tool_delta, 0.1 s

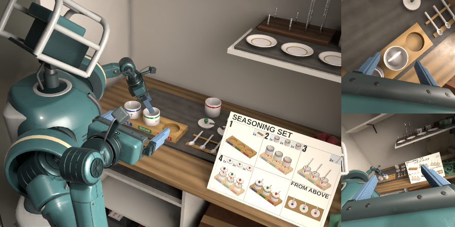R -45 519 753, 45 15 88, 88 11 -46, 110. L -53 960 1538, 45 89 7, 17 -1 -99, 87. Base. Camera 1089, 2 55 84, 100 -4 0

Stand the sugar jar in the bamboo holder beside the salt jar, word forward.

R500500500 L501506498518500462500 B500500500
